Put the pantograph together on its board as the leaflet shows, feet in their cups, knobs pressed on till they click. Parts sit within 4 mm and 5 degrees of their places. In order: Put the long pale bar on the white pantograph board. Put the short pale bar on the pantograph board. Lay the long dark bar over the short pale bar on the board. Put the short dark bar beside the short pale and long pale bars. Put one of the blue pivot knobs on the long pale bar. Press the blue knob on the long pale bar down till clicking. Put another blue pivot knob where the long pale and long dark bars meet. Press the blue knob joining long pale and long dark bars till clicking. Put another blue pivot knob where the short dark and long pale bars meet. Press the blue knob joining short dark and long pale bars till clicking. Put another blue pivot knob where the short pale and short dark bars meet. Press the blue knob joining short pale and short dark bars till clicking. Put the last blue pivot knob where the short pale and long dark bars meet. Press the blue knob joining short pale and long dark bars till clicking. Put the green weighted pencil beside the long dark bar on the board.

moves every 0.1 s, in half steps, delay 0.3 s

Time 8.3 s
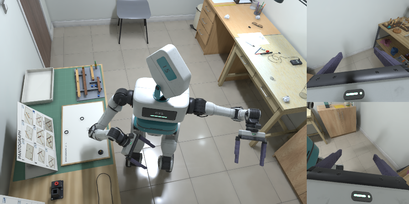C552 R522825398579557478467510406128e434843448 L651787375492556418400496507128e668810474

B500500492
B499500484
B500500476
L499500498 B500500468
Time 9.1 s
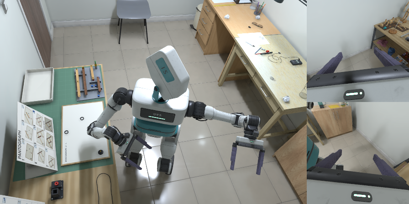C552 R515825398577557471459509409128e431843453 L641787364485556419401496515128e666810462

L499500498 B500500436
B500500431
L498500501 B500500427
B500500424
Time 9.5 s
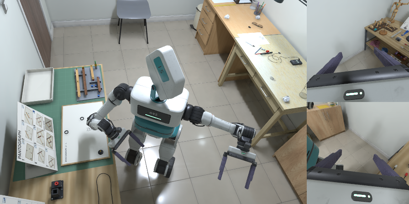C552 R500825402571557459444509417128e427843469 L619787347472556422405496531128e661810441

B500500421
B500500419
B500500417
B500500417
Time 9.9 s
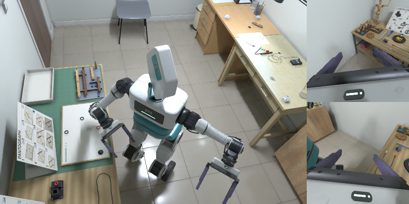C552 R483825412560557444427509432128e427843493 L587787332455556431415496552128e649810415

B500500418
B500500419
B500500420
B500500423
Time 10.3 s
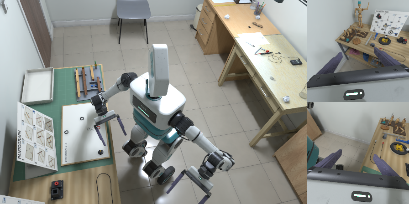C552 R467825428544557431413509452128e433843520 L547787324439556444430496571128e629810389

B500500427
B500500431
B500500435
B500500440
